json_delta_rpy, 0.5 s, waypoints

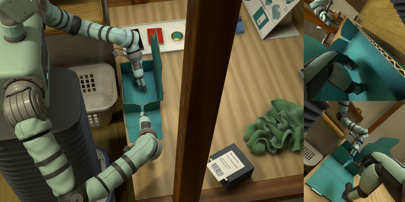R 399 -144 866, 5 43 -90, 11 89 43, 29, tips 13 11 91, 13 67 91, 5 37 62. L 425 118 815, 18 0 -98, -10 99 -2, 44, tips 11 -11 104, 17 -66 105, 4 -69 105. Base. Camera 309 -953 2082, 9 60 -79, 99 -17 -1

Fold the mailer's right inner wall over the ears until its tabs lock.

{"right": {"position": {"x": 0.5, "y": -11.8, "z": -54.0}, "rotation": {"roll": -9.7, "pitch": 1.5, "yaw": -0.1}, "thumb": {"thumb_x": 0.1, "thumb_y": -0.1, "thumb_z": 0.0}, "index": {"index_x": -0.1, "index_y": -0.4, "index_z": 0.2}, "middle": {"middle_x": 0.0, "middle_y": 0.0, "middle_z": -0.7}}, "left": {"position": {"x": 0.6, "y": 1.1, "z": -9.2}, "rotation": {"roll": -0.4, "pitch": 0.1, "yaw": -0.1}, "grip": 0.58, "thumb": {"thumb_x": 2.1, "thumb_y": 0.8, "thumb_z": 0.5}, "index": {"index_x": 1.0, "index_y": -3.5, "index_z": 1.0}, "middle": {"middle_x": 0.0, "middle_y": 0.5, "middle_z": 0.1}}, "base": {"forward": -0.1, "left": 0.0, "turn_left": 0.0}}
